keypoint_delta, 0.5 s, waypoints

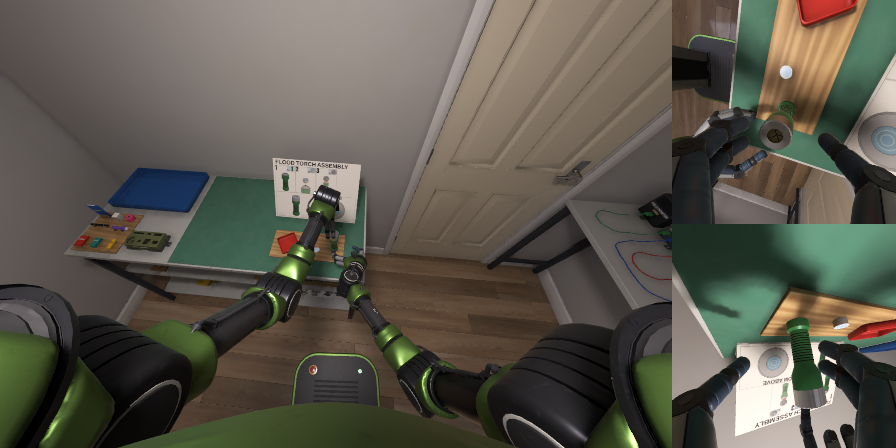R 39 880 469, -31 56 77, -94 -5 -35, 74, tips 0 -46 146, 12 45 146, -12 45 146. L -26 795 534, 4 99 -15, -7 15 99, 75, tips 0 47 146, 12 -45 147, -12 -45 147. Camera 959, 0 82 57, 100 0 0

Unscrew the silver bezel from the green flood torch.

R488514506479492507481500479t500500500i500500500m500500500 L523501490506500505468501497t500500500i500499500m500499500
